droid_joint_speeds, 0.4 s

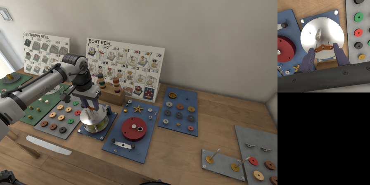R joints -102 103 88 106 -103 -88 -4, 565 357 139, 0 0 -100, 0 100 0, 46. Torso joints 645. Base. Head 18 43. Camera 249 26 602, 70 23 -68, 31 -95 0

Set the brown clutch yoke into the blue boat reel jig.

[0.00, -0.02, 0.02, 0.03, 0.03, 0.02, -0.02, 0.62, 0.000, 0.000, 0.000, 0.000, 0.00, 0.00]
